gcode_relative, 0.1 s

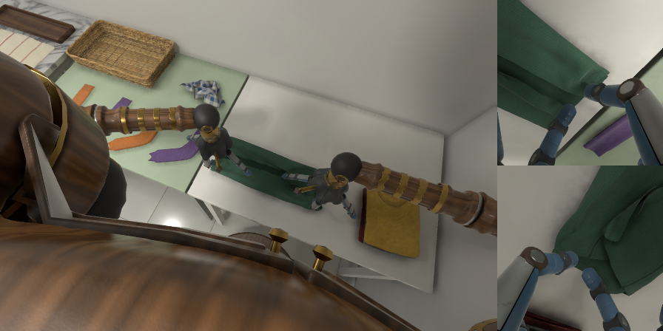R 424 -126 54, 0 0 -100, 98 -18 0, 15, tips 0 -17 179, 144 0 159, 0 17 179, -141 0 162. L 431 290 70, 5 0 -100, -98 18 -5, 24, tips 0 22 179, 143 0 160, 0 -22 179, -146 0 157. Base. Camera 91 23 915, 38 15 -91, 37 -93 0

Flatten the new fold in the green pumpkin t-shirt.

T1 G91 G1 X0.9 Y-3.7 Z-5.2 A0.0 B0.1 C-0.5 S13.9
T1 M100 (index) 1.4 0.0 -1.7
T2 G91 G1 X-5.6 Y1.5 Z-0.3 A0.0 B-0.2 C-1.0 S23.9
